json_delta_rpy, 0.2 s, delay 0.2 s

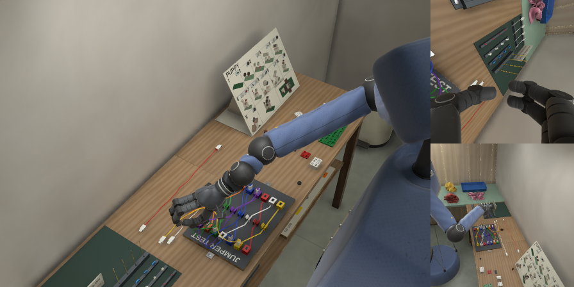R 675 19 153, 40 67 -62, 25 57 78, 19, tips 0 -21 158, 15 20 160, -15 20 160. Base. Camera -80 654 1445, 49 -52 -69, -73 -68 -1

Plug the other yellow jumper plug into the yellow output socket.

{"arm": {"position": {"x": 12.4, "y": -2.9, "z": -21.4}, "rotation": {"roll": -13.7, "pitch": 0.6, "yaw": 7.0}}}
